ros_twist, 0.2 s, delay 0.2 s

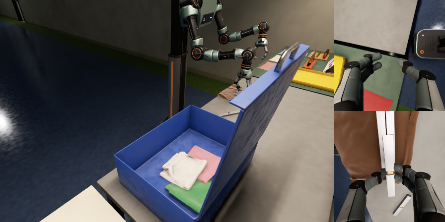R 523 -305 891, 2 -1 -100, 97 -23 3, 14, tips 0 -14 145, 12 17 146, -12 17 146. L 528 191 978, 12 -37 -92, -99 1 -14, 34, tips 0 26 145, 12 -25 146, -12 -25 147. Base. Camera 700 -1547 1458, -44 72 -54, 86 52 0

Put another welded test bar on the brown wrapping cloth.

right_twist: {linear: {x: 0.027, y: 0.078, z: -0.034}, angular: {x: 0.00, y: 0.01, z: -0.02}}
right_gripper: {position: 0.000}
right_thumb: {thumb_x: 0.000, thumb_y: 0.000, thumb_z: 0.000}
right_index: {index_x: 0.000, index_y: 0.000, index_z: 0.000}
right_middle: {middle_x: 0.000, middle_y: 0.000, middle_z: 0.000}
left_twist: {linear: {x: 0.000, y: 0.002, z: 0.000}, angular: {x: 0.00, y: 0.00, z: 0.00}}
left_gripper: {position: 0.034}
left_thumb: {thumb_x: 0.000, thumb_y: 0.000, thumb_z: 0.000}
left_index: {index_x: 0.000, index_y: 0.000, index_z: 0.000}
left_middle: {middle_x: 0.000, middle_y: 0.000, middle_z: 0.000}
cmd_vel: {linear: {x: 0.000, y: 0.000}, angular: {z: 0.00}}
